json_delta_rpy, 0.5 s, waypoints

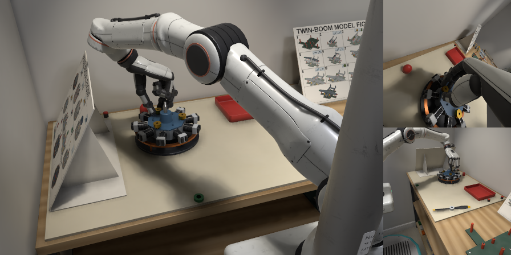R 749 197 101, -10 -2 -99, 28 -96 0, 16, tips 16 49 176, 35 85 177, 8 88 178, -14 59 80, -31 59 73. Base. Camera -248 370 628, 82 -24 -52, -29 -96 -2

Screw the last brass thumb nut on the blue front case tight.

{"arm": {"position": {"x": -0.9, "y": 0.2, "z": -0.4}, "rotation": {"roll": 0.0, "pitch": 0.1, "yaw": 0.0}, "grip": 0.24, "thumb": {"thumb_x": 4.2, "thumb_y": -8.8, "thumb_z": 1.0}, "index": {"index_x": -1.1, "index_y": 9.5, "index_z": 1.0}, "middle": {"middle_x": -0.1, "middle_y": 5.7, "middle_z": -0.5}, "ring": {"ring_x": 0.1, "ring_y": -1.4, "ring_z": 11.1}, "little": {"little_x": 0.9, "little_y": -4.2, "little_z": 8.1}}, "base": {"forward": -0.1, "left": -0.1, "turn_left": 0.0}}
